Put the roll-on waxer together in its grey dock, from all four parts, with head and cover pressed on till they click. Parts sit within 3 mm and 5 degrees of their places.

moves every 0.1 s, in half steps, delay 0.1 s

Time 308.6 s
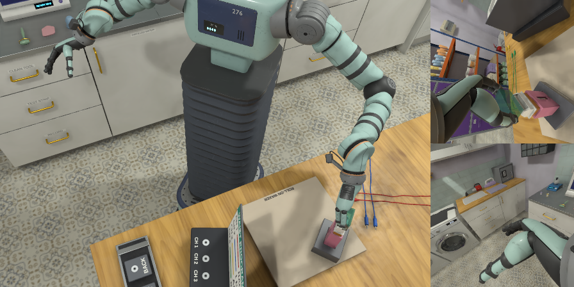C555 R392696451479558422415528544080t513490603i518589604m503590605e397709528 L599745362534593485546498589048t513490605i517430605m504429605e632710452

hold
L501498503
hold
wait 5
L500496504
hold
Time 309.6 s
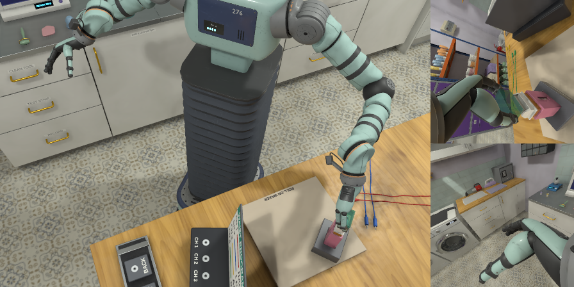C555 R392696451479558421415528544080t513490603i518589604m503590605e397709528 L599745362534593485546498589048t513490605i517430605m504429605e632710452

hold
L501496503
hold
Lt501469492i500520497m500512498
L502496501504496498500t501467491i500521496
L500496500509492497500m500513498
L500496500509492497500
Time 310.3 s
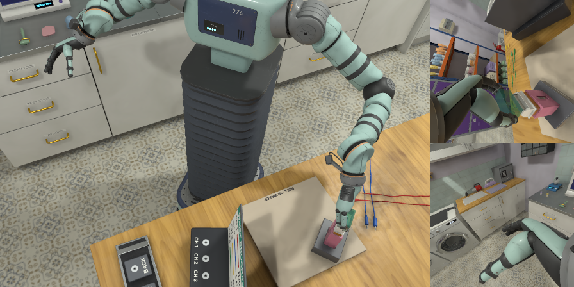C555 R392696451479558421415528544080t513490603i518589604m503590605e397709528 L599745362535593489543494590048t511490605i518430605m503429605e632710450

L500498500507492497500
L499502502504496498500
L499506502
L501506503
L502508504t504467491m500513497
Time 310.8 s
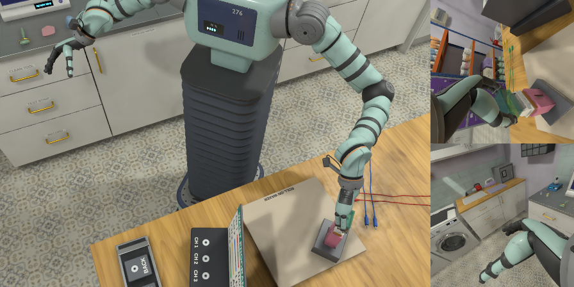C555 R392696451479558422415528544080t513490603i518589604m503590605e397709528 L599747362537593493540490591048t511490605i518430605m503429606e630710448

L501510503
L499512502
L501518503502500501500
L503524502
L504530500503498499500
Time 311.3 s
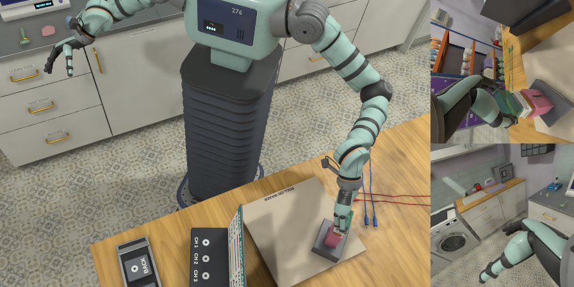C555 R392696452479558421415529544080t513490603i518589604m503590605e397709528 L599748362537593492540492591048t511491604i517431605m503431604e630711449

L504534500
L507536500506496499500
L506518499
L504512500500498500500
L505512503500498500500
